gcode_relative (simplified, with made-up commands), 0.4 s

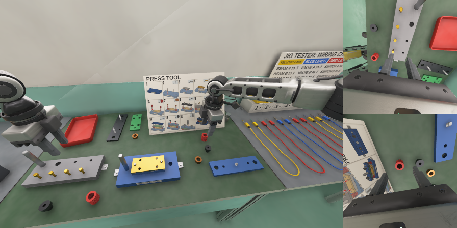R 493 -213 86, 0 0 -100, -100 -2 0, 68. L 392 327 160, 0 0 -100, 100 2 0, 34. Base. Camera 125 -9 476, 78 -8 -62, -10 -99 0

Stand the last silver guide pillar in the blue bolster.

T2 G91 G1 X14.8 Y101.7 Z0.7
